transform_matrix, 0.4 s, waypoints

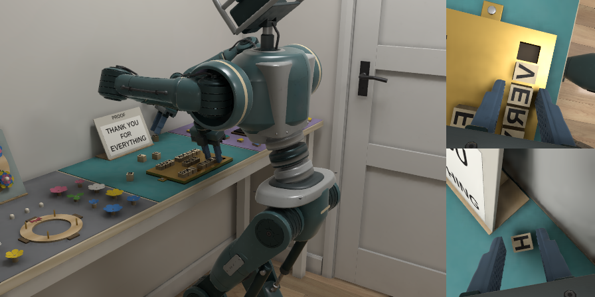R 612 -162 47, 24 42 -87, 87 -50 0, 36. L 263 -64 30, 0 -34 -94, -100 0 0, 36. Base. Camera -713 1284 609, 54 -78 -31, -82 -57 0
right matrix: 0.434 0.869 0.239 0.612 0.758 -0.495 0.424 -0.162 0.487 -0.003 -0.873 0.047; gripper: 0.036
left matrix: 0.002 -1.000 -0.004 0.263 -0.939 -0.001 -0.344 -0.064 0.344 0.005 -0.939 0.030; gripper: 0.036
base: 0.000 0.000 0.000

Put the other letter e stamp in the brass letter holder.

left matrix: 0.009 -1.000 0.005 0.289 -0.952 -0.010 -0.306 -0.056 0.306 -0.002 -0.952 0.060
